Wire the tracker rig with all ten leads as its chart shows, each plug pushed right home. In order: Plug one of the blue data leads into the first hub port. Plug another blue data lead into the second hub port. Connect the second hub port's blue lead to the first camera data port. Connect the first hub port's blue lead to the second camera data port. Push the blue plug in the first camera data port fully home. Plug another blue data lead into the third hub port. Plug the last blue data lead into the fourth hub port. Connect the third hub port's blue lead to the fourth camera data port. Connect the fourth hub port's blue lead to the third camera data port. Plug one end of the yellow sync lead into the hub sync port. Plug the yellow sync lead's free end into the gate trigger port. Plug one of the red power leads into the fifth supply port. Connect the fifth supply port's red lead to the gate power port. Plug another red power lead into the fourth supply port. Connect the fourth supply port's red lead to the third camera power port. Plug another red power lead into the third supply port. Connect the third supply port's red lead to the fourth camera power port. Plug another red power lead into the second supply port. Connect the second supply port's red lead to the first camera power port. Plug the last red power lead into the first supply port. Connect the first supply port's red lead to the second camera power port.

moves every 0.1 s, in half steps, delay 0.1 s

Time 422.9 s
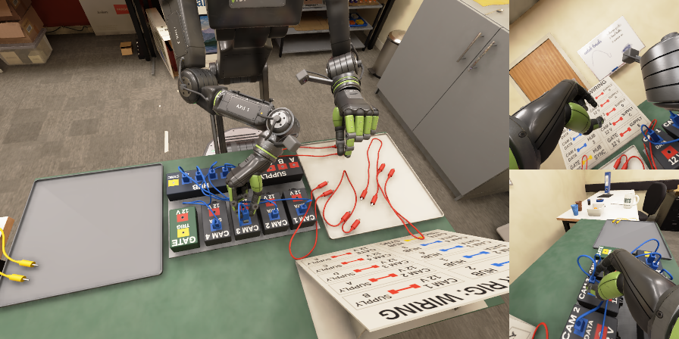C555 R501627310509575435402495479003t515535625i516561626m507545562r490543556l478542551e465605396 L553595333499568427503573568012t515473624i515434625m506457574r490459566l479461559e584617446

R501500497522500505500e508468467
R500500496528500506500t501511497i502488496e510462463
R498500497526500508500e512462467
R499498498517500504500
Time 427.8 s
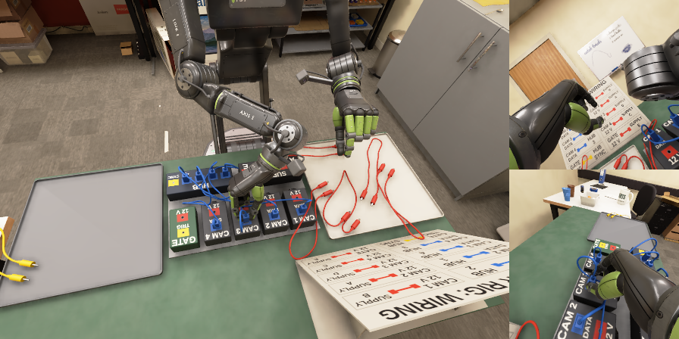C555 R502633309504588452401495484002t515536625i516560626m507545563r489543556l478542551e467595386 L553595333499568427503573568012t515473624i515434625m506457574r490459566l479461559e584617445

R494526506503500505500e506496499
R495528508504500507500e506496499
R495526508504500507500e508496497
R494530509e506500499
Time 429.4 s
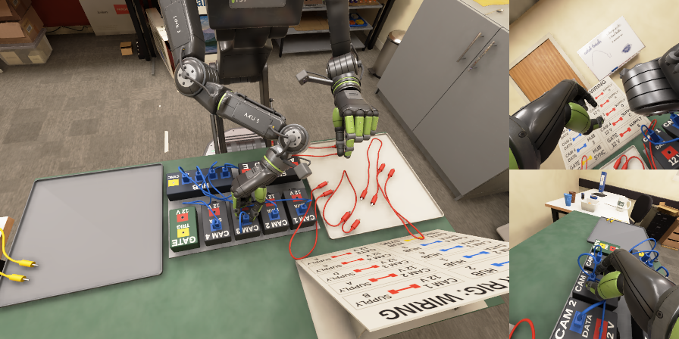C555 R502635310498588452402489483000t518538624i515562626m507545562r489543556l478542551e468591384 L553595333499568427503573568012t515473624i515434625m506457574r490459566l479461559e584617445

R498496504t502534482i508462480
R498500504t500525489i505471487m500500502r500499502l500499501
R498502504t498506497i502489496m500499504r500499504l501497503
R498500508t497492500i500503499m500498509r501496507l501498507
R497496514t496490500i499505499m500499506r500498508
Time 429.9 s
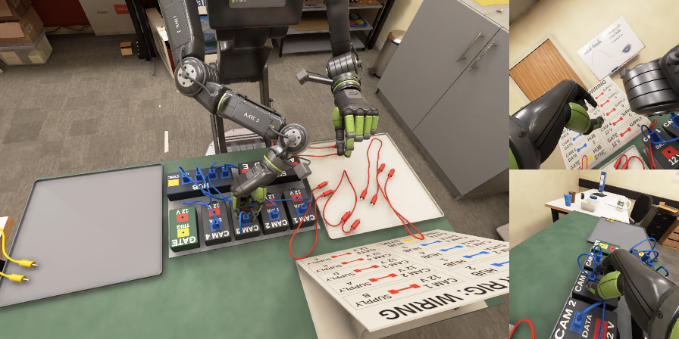C555 R502635310498587451402488483001t518537624i516562626m507545564r490542558l478540552e468592384 L553595333499568427503573568012t515473624i515434625m506457574r490459566l479461559e584617446

R496488524t496490500
R492478529t499494500i499504499m500500502l500500502
R491464531t500499500i500501500
R492456529m500500502r500500501l500500501
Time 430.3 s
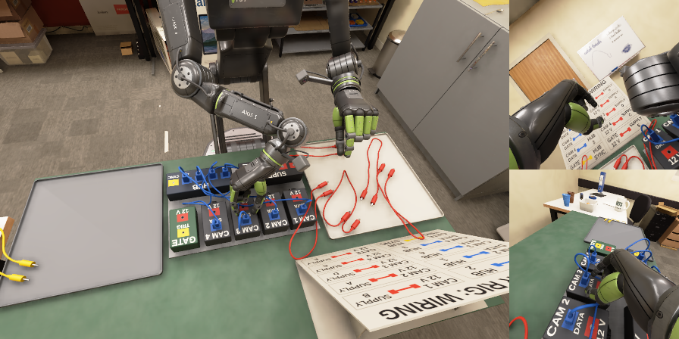C555 R501632315498587452402489483014t515526624i515567625m507543571r490540565l478539559e462594385 L553595333499568427503573568012t515473624i515434625m506457574r490459566l479461559e584617446

R495460519m499500502
R504468510499498498500i500499500m499500502e501502502
R513470506498496497500m500500502e535536537
R499476510500500500500e555558567
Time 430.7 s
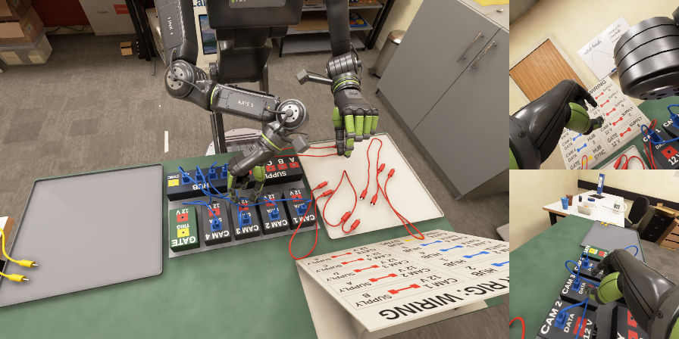C555 R501625318499587451402489482013t515527624i515567625m506543573r490540566l478539559e461594384 L553595333499568427503573568012t515473624i515434625m506457574r490459566l479461559e584617445

R485480514500504504500e539538549
R487476510e517512520
R495472508e511504507
R497478507e509502506
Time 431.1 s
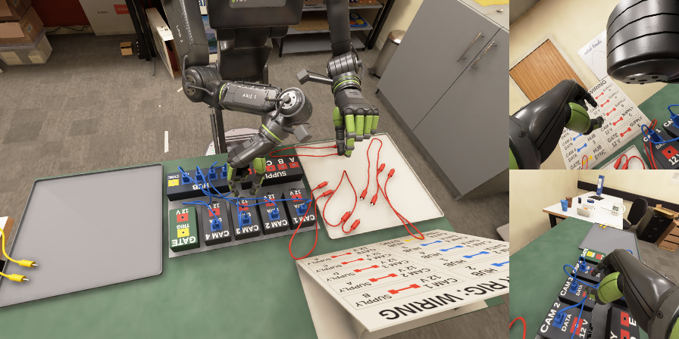C555 R500619320498587451402489483013t515527624i515567625m507543574r490540566l478539559e469603394 L553595333499568426503574568012t515473624i515434625m506457574r490459566l479461559e584617445

hold
hold
hold
B502497500
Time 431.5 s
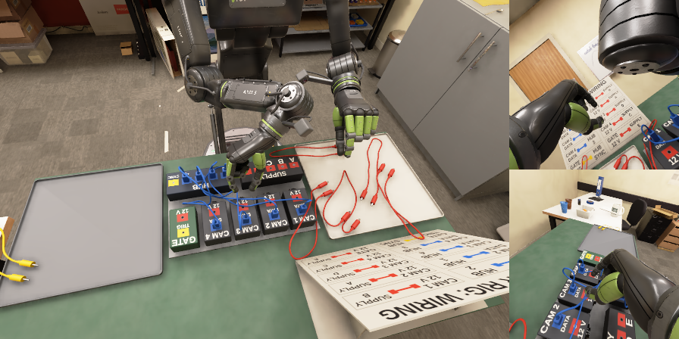C555 R500617321498587451402488483013t515527624i515567625m507543574r490540566l478539559e470603395 L553595333499568427503573568012t515473624i515434625m506457574r490459566l479461559e584617446

B507487500
R496498500 B515473501
B521462501
B524456500
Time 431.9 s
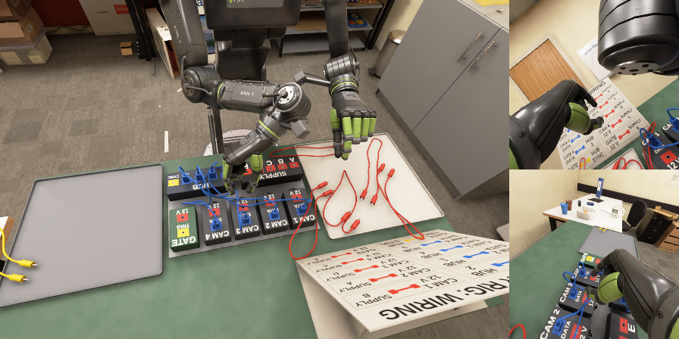C555 R496616318498587451402488483013t515527624i515567625m507543574r490540566l478539559e465603390 L550595330498568426502574567012t515473624i515434625m506457574r490459566l479461559e579617441

B523458500
B519466501
B511479501
hold
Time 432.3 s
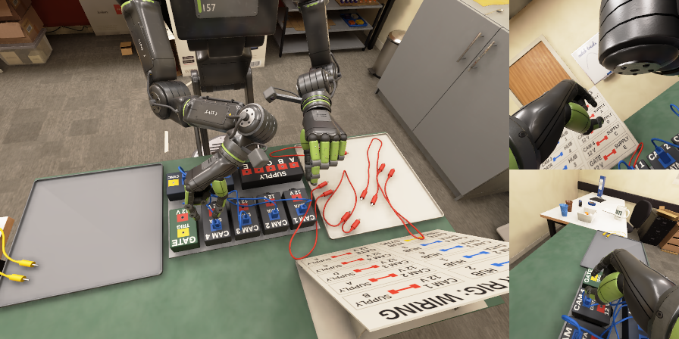C555 R478618302499588452402489483013t515527624i515567625m507543574r490540566l478539559e449603377 L531596314499568427503573568012t515473624i515434625m506457574r490459566l479461559e564617428

hold
hold
hold
hold
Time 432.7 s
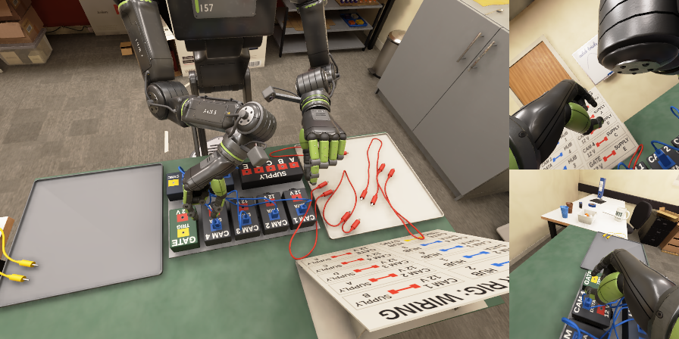C555 R479617303498587451402488483013t515527624i515567625m507543574r490540566l478539559e448603376 L533595315499568426502574568012t515473624i515434625m506457574r490459566l479461559e562617428

hold
hold
hold
hold
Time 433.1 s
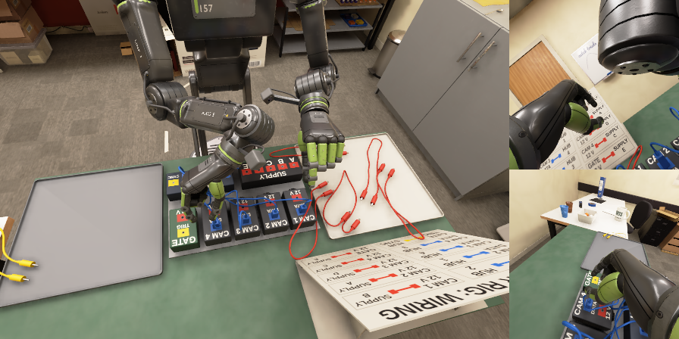C555 R478617302498587451402489483013t515527624i515567625m507543574r490540566l478539559e448603376 L531595314499568427503573568012t515473624i515434625m506457574r490459566l479461559e562617427

hold
Ri500501500
Rt500493502i499509502
Rt500480502i499522502
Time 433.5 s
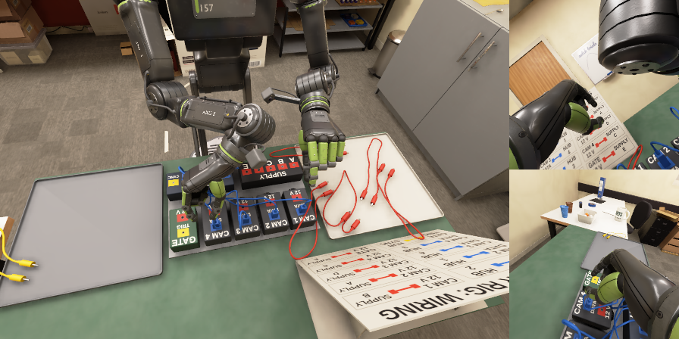C555 R478617303498587451402488483013t515527624i515567625m507543574r490540566l478539559e448603376 L532595314499568427503573568012t515473624i515434625m506457574r490459566l479461559e562617427

Rt500468500i500532499
Rt501468497i501529496
hold
Rt500490498
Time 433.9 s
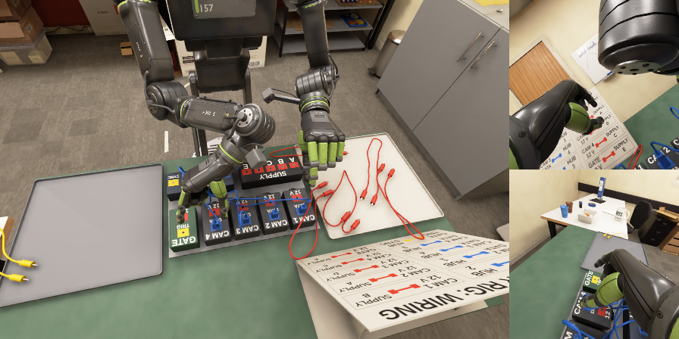C555 R478617302498587451402488483058t515498625i515598626m507543574r490540566l478539559e448603376 L532595314499568427503573568012t515473624i515434625m506457574r490459566l479461559e562617427

hold
hold
hold
R496498500t500501500i500498501
R483500499502496499500t500512501i499483499
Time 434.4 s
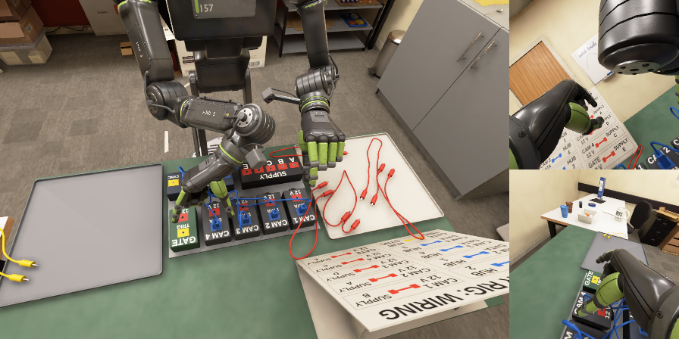C555 R478617302498587451402488483071t515488623i515605624m507543574r490540566l478539559e448603376 L532595314499568427503573568012t515473624i515434625m506457574r490459566l479461559e562617427

R465502496504490500500t500516500i499482497e457510496
R437508494507480500500t500515497i500487496e428516498
R417512491510474501500t500506498i500497499e409520505
R406512488513472502500t500509501i501490499m500500499r500500499l501500499
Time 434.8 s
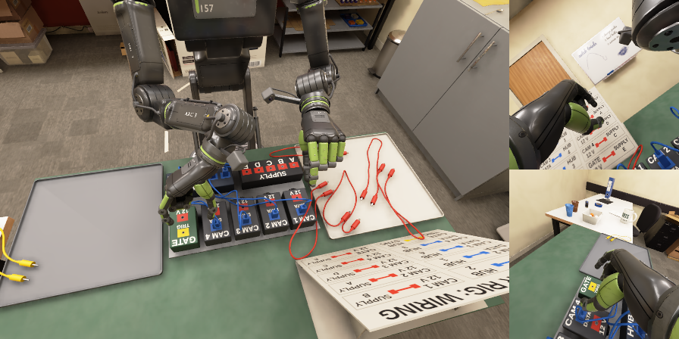C555 R466619301504590456405489469045t515506622i515587621m507543574r490540566l478539559e434606376 L532595314499568427503574568012t515473624i515434625m506457574r490459566l479461559e562617427

R402512486513470502500t500497502i500500499m499500500r501500500l501500500
R402510486511468503500t500501498i500502500r501500500
R403512487511470503500t500508500i500496500m500500499r500500499l500500499e400496517
R403512487511470503500t497501497i500502500m500500501r499500500l500500501e403488518
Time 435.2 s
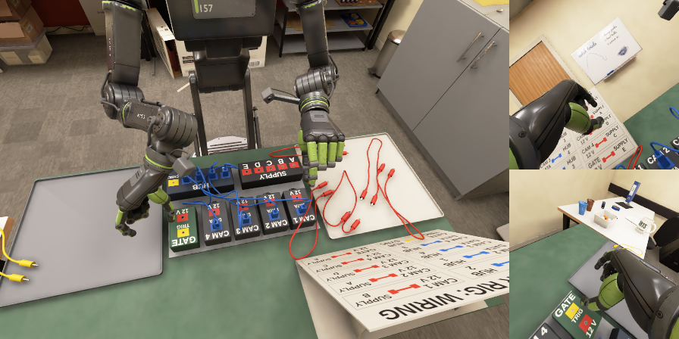C555 R445623297511594467415491448041t515508622i515585621m506543574r491540566l479539559e412607380 L531595314499568427503573568012t515473624i515434625m506457574r490459566l479461559e562617427

R403512487512470504500e408484522
R403512487510470505500m500500501r500500501l500500501e415478522
R404512486510470505500e419474522
R404512486509470506500e425470520
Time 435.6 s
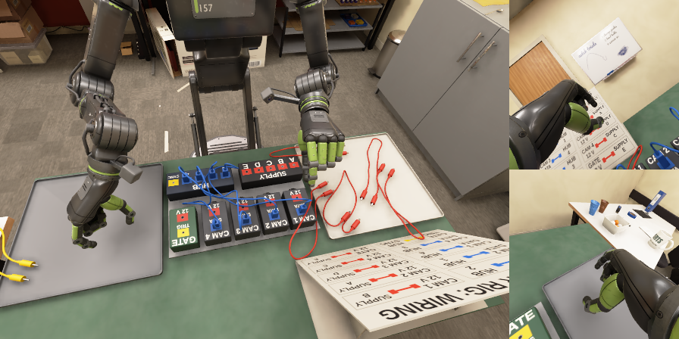C555 R427626295514596477428493431043t512507621i515587621m506543575r490540566l479539560e397604383 L531595314499568427503573568012t515473624i515434625m506457574r490459566l479461559e562617427

R404510486509470506500t501499500e430466520
R406510488510470508500
R406510488508472509500t502500499
R406512488508472509500
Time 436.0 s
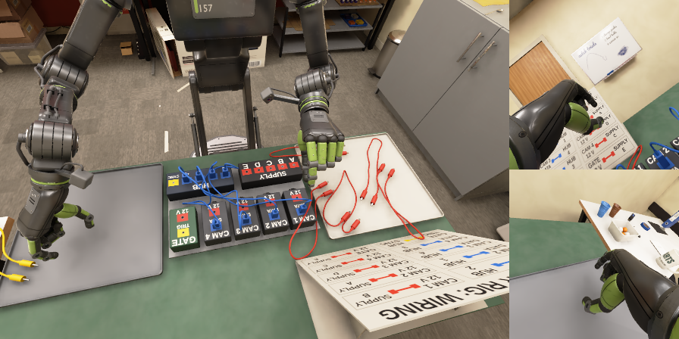C555 R406629291512598487446496416044t513506621i515587621m506543575r490540566l479539560e382597387 L531595314499568427503573568012t515473624i515434625m506457574r490459566l479461559e562617427

R406512488508470509500
R407510487506470510500
R407510487506472510500
R410510488505472509500
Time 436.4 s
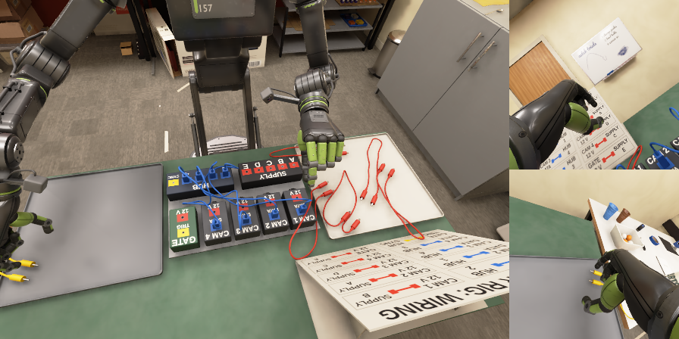C555 R382633288506600497469499405043t515507620i515587621m506543575r490540566l479539560e372588388 L531595314499568427503573568012t515473624i515434625m506457574r490459566l479461559e562617427

R418510489504474510500
R437506494501480509500
R460504496501486506500
R481500500
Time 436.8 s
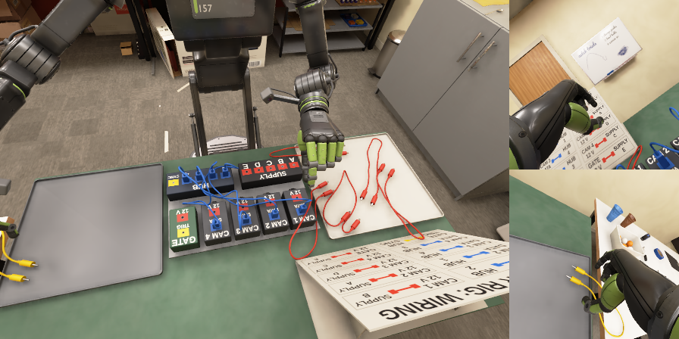C555 R367635286501600500485500401043t515507620i515587621m506543575r490540566l479539560e371584386 L531595314499568427503573568012t515473624i515434625m506457574r490459566l479461559e562617427

R497496502499498503500
hold
hold
R501498502
hold
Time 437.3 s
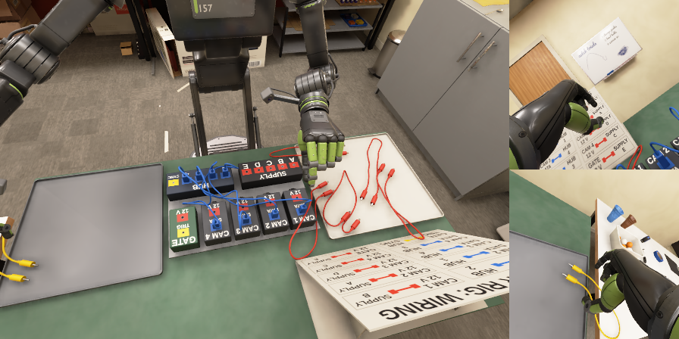C555 R366635286500600500486500401043t515507620i515587621m506543575r490540566l479539560e371584386 L531595314499568427503573568012t515473624i515434625m506457574r490459566l479461559e562617427

R508502505
R516512511
R522524517
R530536522
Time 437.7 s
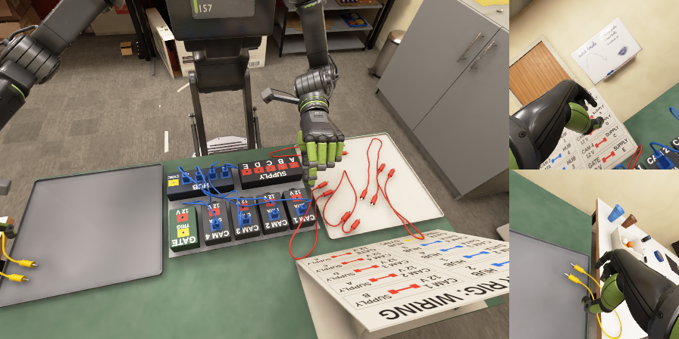C555 R368638287500600500485500401043t515507620i515587621m506543575r490540566l479539560e371585388 L531595314499568427503573568012t515473624i515434625m506457574r490459566l479461559e562617427

R529538520
R517534513
R506526501
R501518490
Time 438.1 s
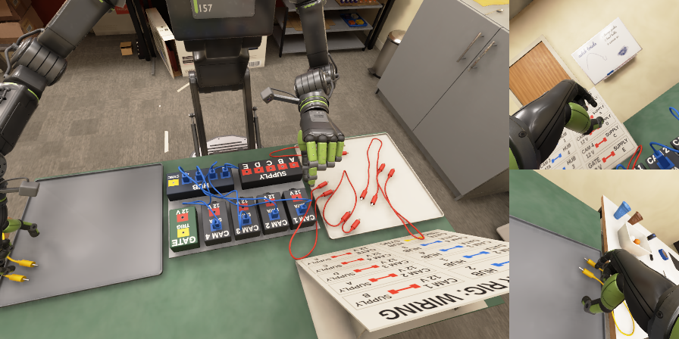C555 R373646290500600500485500401043t515507620i515587621m506543575r490540566l479539560e372589389 L531595314499568427503573568012t515473624i515434625m506457574r490459566l479461559e562617427

R500508481
R497498476
R498496478
R498496485500502500500
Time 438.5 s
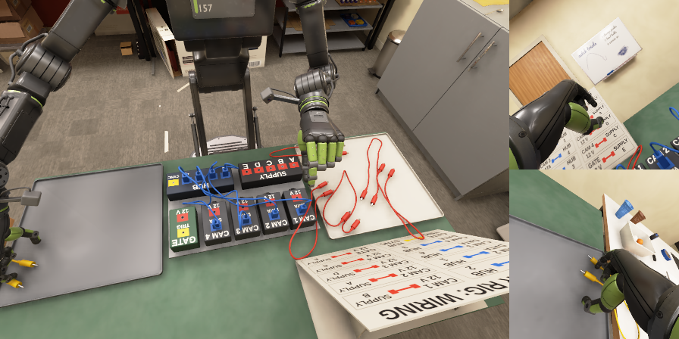C555 R372648286500600500486500401043t515507620i515587621m506543575r490540566l479539560e375589385 L531595314499568427503573568012t515473624i515434625m506457574r490459566l479461559e562617427

hold
R500498504
R503498508i500501500
hold
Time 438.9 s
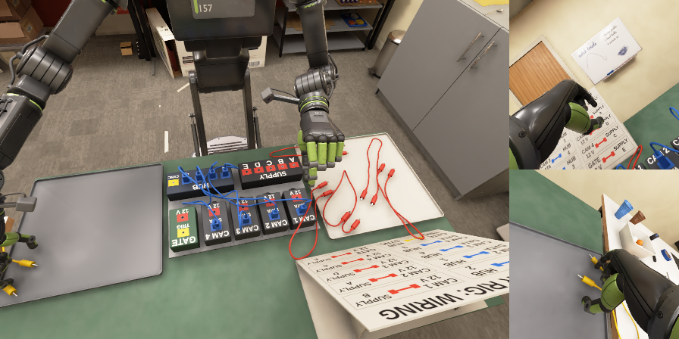C555 R372648284500600500485500401043t515507620i515587621m506543575r490540566l479539560e377589383 L531595314499568427503573568012t515473624i515434625m506457574r490459566l479461559e562617427

hold
hold
hold
hold
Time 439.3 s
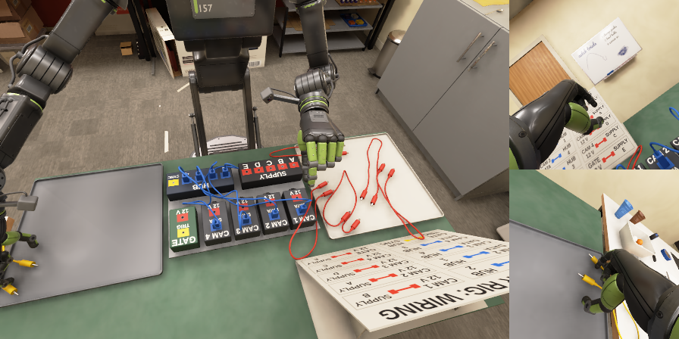C555 R372648284500600500485500401043t515507620i515587621m506543575r490540566l479539560e377589384 L531595314499568427503573568012t515473624i515434625m506457574r490459566l479461559e562617427

R504496502
hold
hold
hold
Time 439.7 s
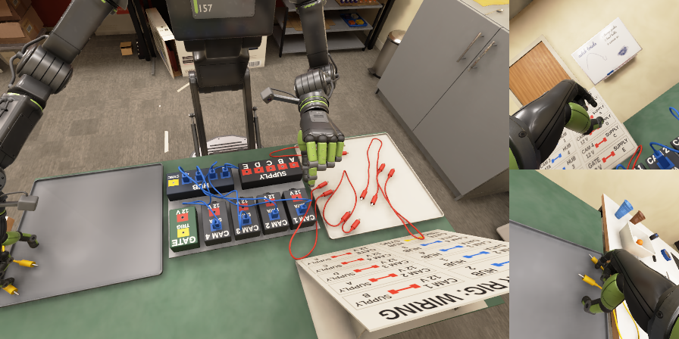C555 R372648284500600500485500401044t515507620i515587621m506543575r490540566l479539560e377589384 L531595314499568427503573568012t515473624i515434625m506457574r490459566l479461559e562617427

Rt500502498i500495493
Rt501511489i501488487
Rt501512487i501489488
Rt501510490i501490494
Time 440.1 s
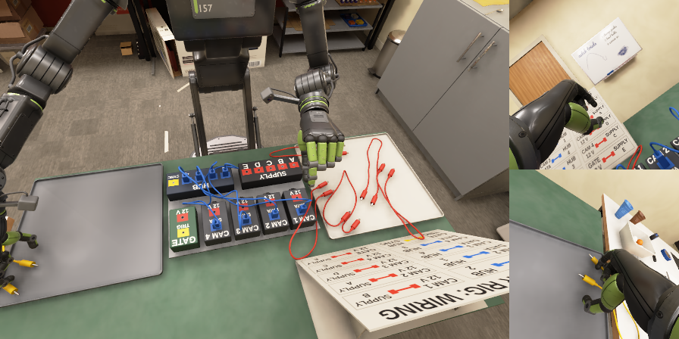C555 R372648284500600500485500401032t515514614i516578611m506543575r490540566l479539560e377589384 L531595314499568427503573568012t515473624i515434625m506457574r490459566l479461559e562617427

Rt501507496i501492499
Rt501504499i501495500
Ri501496500
hold
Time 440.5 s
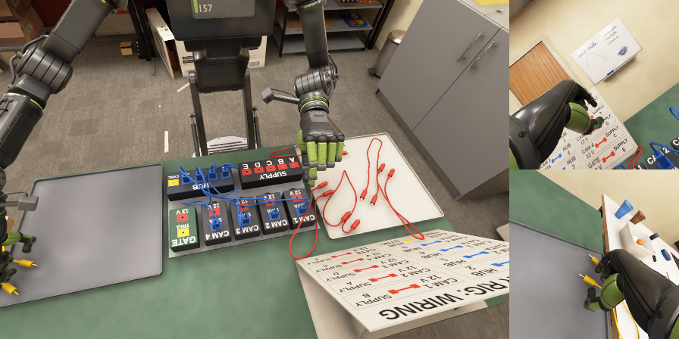C555 R373648284500600500485500401019t516522607i517569608m506543575r490540566l479539560e377589384 L531595314499568427503573568012t515473624i515434625m506457574r490459566l479461559e562617427

Rt500501500
Rt501503500
hold
Rt500505498i500494497m500500498r500500499l500500499
Rt500501500i500499500m500500499r500500499l501500500
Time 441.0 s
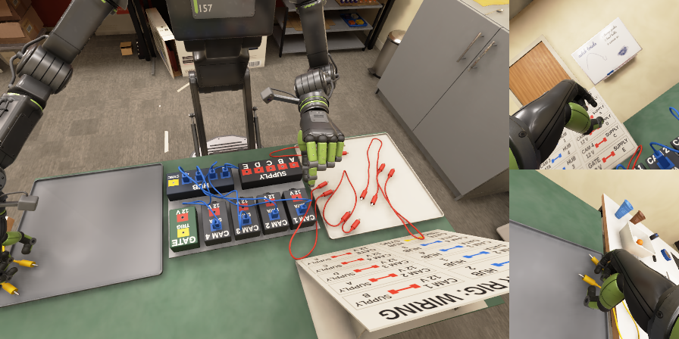C555 R373648284500600500485500401015t517526607i518567608m506543575r490540566l479539560e377589384 L531595314499568427503573568012t515473624i515434625m506457574r490459566l479461559e562617427

Rt500505498i501495498m500500498r500500498l500500499
Rt500499501i499503501m500500501r500500501l500500501
Rr500500501
Ri499503501
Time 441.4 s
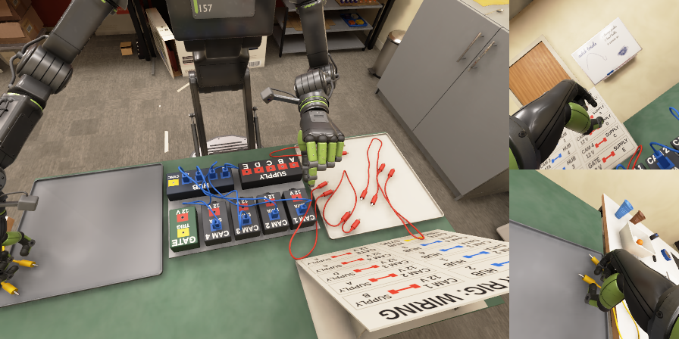C555 R372648284500600500485500401012t517528606i517566607m506543574r490540566l478539560e377589384 L531595314499568427503573568012t515473624i515434625m506457574r490459566l479461559e562617427

hold
R501498502
R501502502
R502508503
R502512503
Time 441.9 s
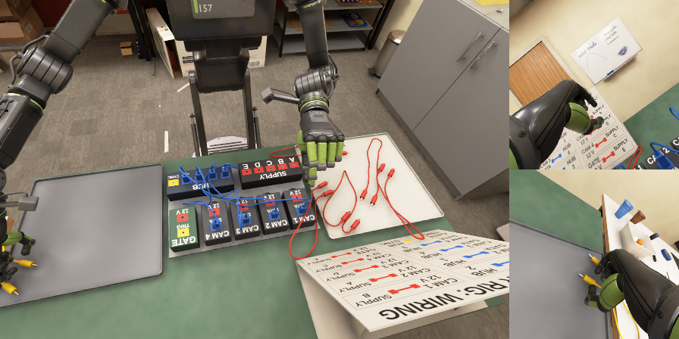C555 R372649284500600500485500401013t517527607i517567608m506543574r490540566l478539560e377589384 L531595314499568427503573568012t515473624i515434625m506457574r490459566l479461559e562617427

R501514502
R501512502
R501508502
R502506503
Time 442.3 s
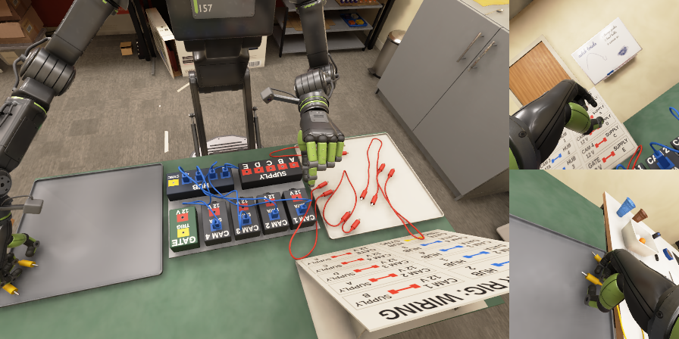C555 R373652284500600500485500401013t517527607i517567608m506543574r490540566l478539560e378590383 L531595314499568427503573568012t515473624i515434625m506457574r490459566l479461559e562617427

hold
hold
R501498502
R501500502
R501502502
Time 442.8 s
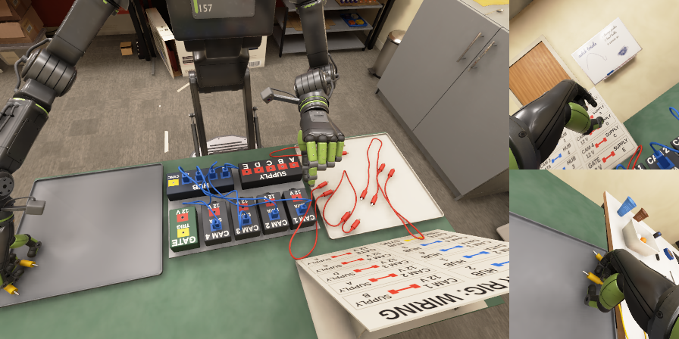C555 R373653284500600500485500401013t517527607i517567607m506543574r490540566l478539560e379591383 L531595314499568427503573568012t515473624i515434625m506457574r490459566l479461559e562617427

hold
R502502503i500501501
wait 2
R499500503
R496500505
hold
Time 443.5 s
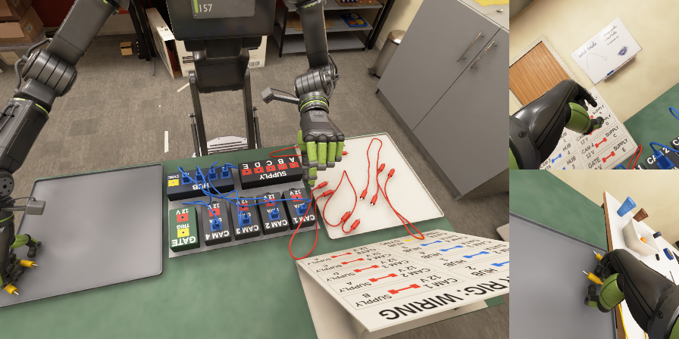C555 R372653284500600500485500401013t517527606i518567607m506543574r490540566l478539560e379591383 L531595314499568427503573568012t515473624i515434625m506457574r490459566l479461559e562617427

R498498504
Ri499502502
hold
Rt500505500i500496501
R499500503i500495500
hold
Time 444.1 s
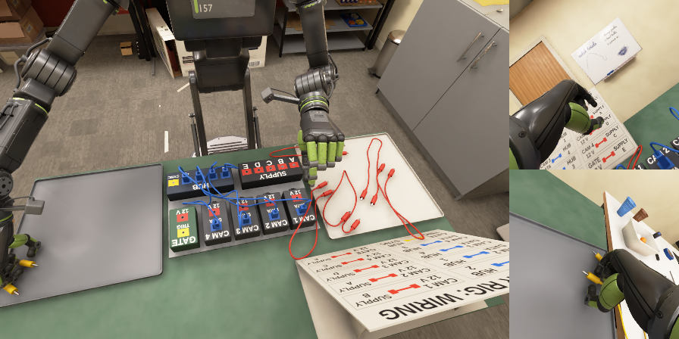C555 R372653284500600500485500401013t517527607i517566608m506543574r490540566l478539560e379591383 L531595314499568427503573568012t515473624i515434625m506457574r490459566l479461559e562617427

Rt500502500i501495500
Ri501495500
Rt500502500
Rt500503500i500495500
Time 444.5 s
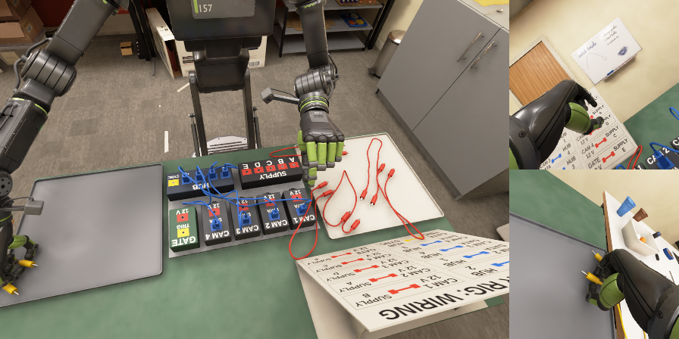C555 R372653284500600500485500401005t517532607i518561608m506543574r490540566l478539560e379590383 L531595314499568427503573568012t515473624i515434625m506457574r490459566l479461559e562617427

Rt500503500i500495500
Rt500501500i500499500
Rt500501498i500498498m500500499r500500499l500500499
Rt501503497i501496497m500500497r500500497l501500497
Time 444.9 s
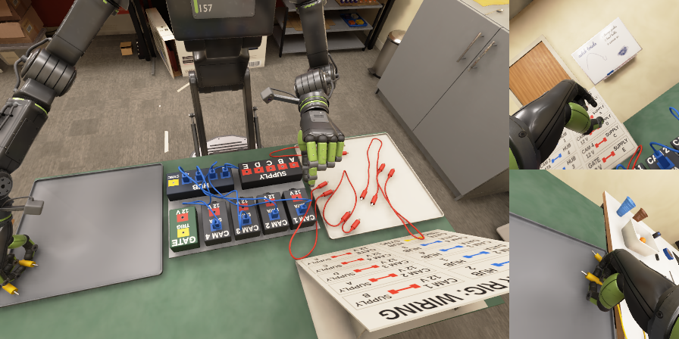C555 R372653284500600500485500401003t517533607i518559608m506543574r490540566l478539560e379590383 L531595314499568427503573568012t515473624i515434625m506457574r490459566l479461559e562617427

hold
Rt501504499m500500497r500500497
R502496503m500500497r500500497l501500497
R502490503m500500497r500500497
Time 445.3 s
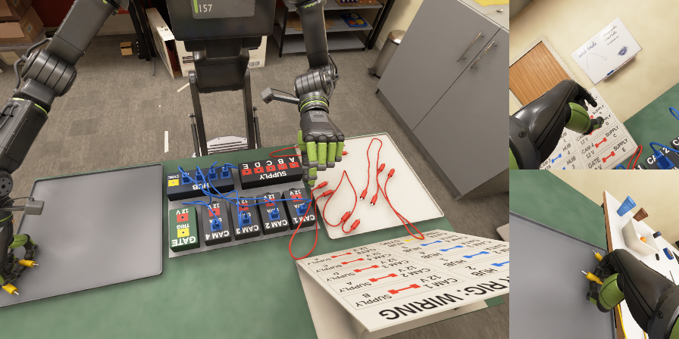C555 R372653284500600500485500401002t518534606i519558607m506543570r490540562l479539557e379591383 L531595314499568427503573568012t515473624i515434625m506457574r490459566l479461559e562617427

R501480502i501496499m500500497r500500497
R500470500t500504498m500500497r500500497l500500498
R501470502
R501474502i500495498m500500497r500501497l500500498
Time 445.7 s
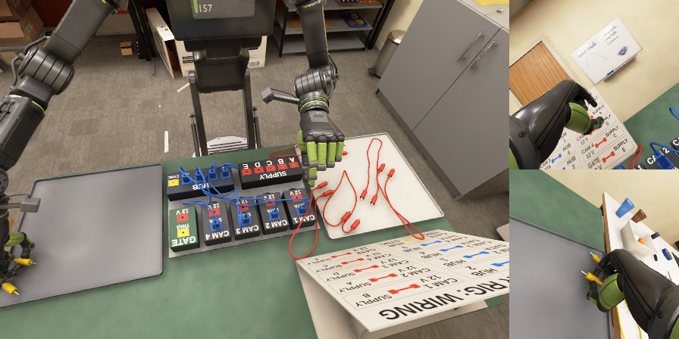C555 R372650284500600500485500401001t518534606i519558607m506543567r490540559l479539554e377590384 L531595314499568427503573568012t515473624i515434625m506457574r490459566l479461559e562617427

R501484502
hold
Rm500501498r499501499l500501499
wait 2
R504496502500504500500m500501500r500502499l500501499
